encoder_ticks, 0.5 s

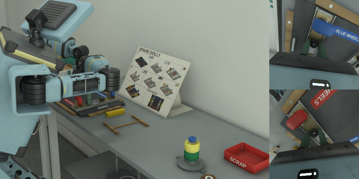R joints 114 -9 -92 89 -93 89 -71, 376 134 43, -1 -1 -100, 20 98 -1, 28. L joints 134 75 -115 124 -91 80 71, 398 358 41, 0 -1 -100, 38 -92 0, 27. Torso joints 399. Base. Camera -103 -1701 809, 35 87 -35, 93 -37 0
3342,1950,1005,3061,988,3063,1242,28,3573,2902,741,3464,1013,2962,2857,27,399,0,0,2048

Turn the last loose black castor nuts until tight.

3326,1948,1015,3056,973,3076,2002,0,3551,2904,759,3464,1007,2963,2095,0,401,0,0,2048
